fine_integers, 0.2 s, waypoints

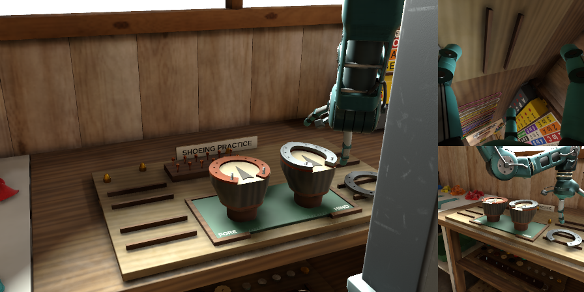R 492 -293 994, 54 -25 -80, 76 -26 59, 148, tips 0 -85 153, 74 42 153, -73 42 153. Base. Camera -417 442 1417, 85 -36 -38, -39 -92 0
49169,-29291,99372,20902,14734,4303,14780,0,-8467,15270,7352,4245,15279,-7321,4227,15282,0,0,0

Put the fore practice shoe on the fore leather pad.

47868,-30646,98228,24515,9615,5015,14780,0,-8458,15274,7334,4261,15285,-7344,4167,15289,21,0,1
